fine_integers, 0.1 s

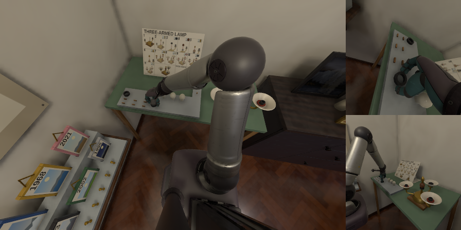R 426 352 817, 0 0 -100, 36 93 0, 45, tips 15 16 125, 23 76 125, 6 77 125, -10 40 66, -21 39 60. Base. Camera 8 165 1427, 49 7 -87, 14 -99 0
42585,35178,81710,-5744,-30849,-36,4502,1501,1645,12460,2341,7635,12549,626,7659,12529,-953,4004,6612,-2142,3934,5978,0,0,0

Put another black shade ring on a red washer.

42599,35132,81490,-5740,-30861,-39,3748,1501,2035,12460,2349,7147,12549,625,7170,12529,-954,4011,6574,-2127,3944,5981,-16,-6,-4
